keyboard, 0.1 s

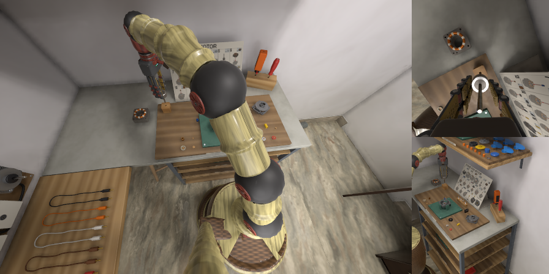R -226 508 537, 0 100 0, 29 1 96, 42. Camera 676, 0 88 47, 100 0 0

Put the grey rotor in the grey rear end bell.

> d19 r10 s4 x8
